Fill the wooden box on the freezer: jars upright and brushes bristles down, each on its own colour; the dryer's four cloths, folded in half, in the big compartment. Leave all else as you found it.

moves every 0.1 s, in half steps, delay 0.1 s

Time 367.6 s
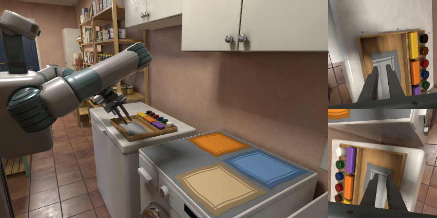C516 R450607541544586526426551457021e475512470 L424607587545586526574448544021e318540605

R576494405492500514500 L576492405491500516500e650464497
R578496403491500516503 L576496405492500514503e653462487
R576498402491500516500 L576496405492500514500
R576498402491502516503 L578496403492502514503
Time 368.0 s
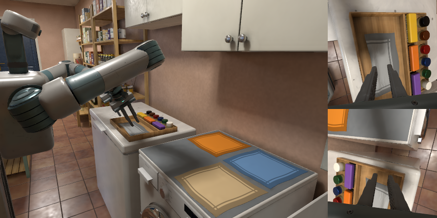C516 R463606527537590522422543455027e488510453 L436606573537590522578457546027e341534606

R576498402491502516500e554506378 L579496401491502516500
R578498403491502516503 L579496401491502516503
R578496403491500516500 L578496403491500516500e638482449
R578498403491500513503 L576498402492500514504e633484443
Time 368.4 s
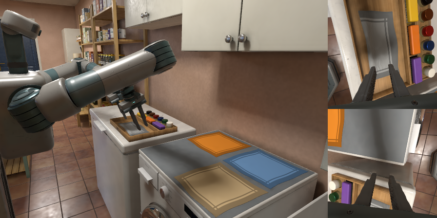C516 R475606512529594518418534453033e498511433 L449605558530594517581466547033e364530601

R578496403491500513500 L576496402492500514500e625488440
R576498402492500514503 L576496402491502513500e619494435
R576496402491500516500 L578496403491502513500
R578498403491500516503 L578496403491502513506
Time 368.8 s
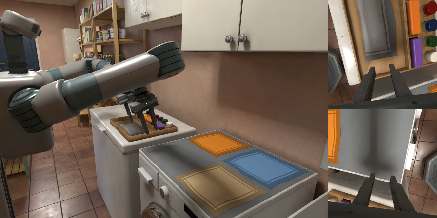C516 R488605497522597513416525452039e503514413 L461605543522597513584475548037e385527591

R576496405489502515500 L578496403492500514500
R576496405489502515503e503522404 L576496405491500516500
R576496405491502513500e498520410 L576496405491500513500
R576496405492500514503e497522416 L575496406491502513506
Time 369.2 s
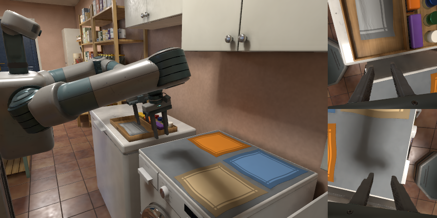C516 R501605481513599508414515451045e505518395 L474605528513599508586485549043e402528579

R574498405492500514500e495524422 L574498405491502513500
R572502407492500514500 L574500408491502513500
R564520418492500511500 L564518418492500511500
R555540431493500510500 L554540433493500510500
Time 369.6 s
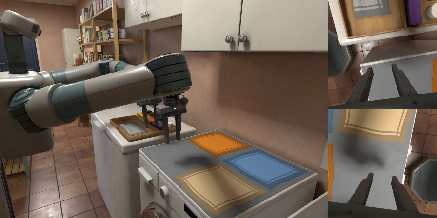C516 R513605466505600504413506451048e504521381 L487605513505600503587494549049e417530564

R534562456 L534564456
R518574476495500504503 L518576478
R504568491 L506568492
R498550499 L500550497
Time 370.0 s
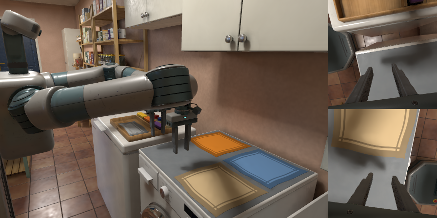C516 R521614457500600501413500451051e504527376 L494613504500600500587500549049e425537554

R497526500
L496512499
hold
hold
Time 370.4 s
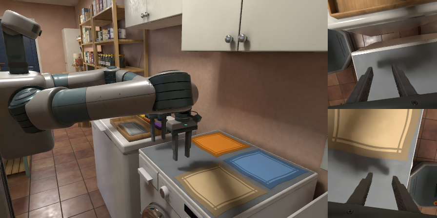C516 R521620457499600500413499451051e505530377 L494620504500600500587500549049e426541554

R497498500
hold
R497498500
hold
R496498502e501496506 L496498502
R495498504e501494508 L495498504
hold
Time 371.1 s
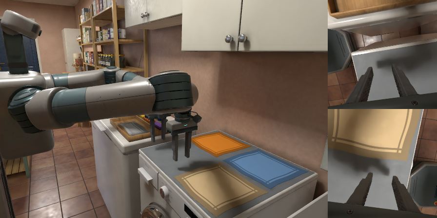C516 R521621457500600500413500451051e505531377 L494620504500600500587500549049e425541554

hold
hold
hold
B500498500
B501491500
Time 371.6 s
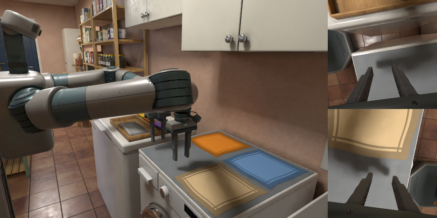C516 R520621457500600500413500451051e505530377 L494620504500600500587500549049e425541555

B502480500
B503468500
B504458500
B505449499
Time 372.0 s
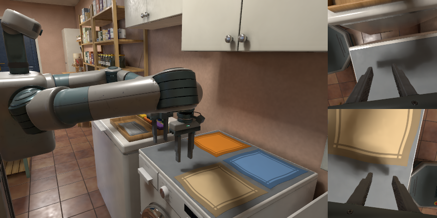C516 R525620452500600499413500451051e510530371 L498620499501600499587500549049e430541549

B506444499
B506440499
B506438500
B506439500
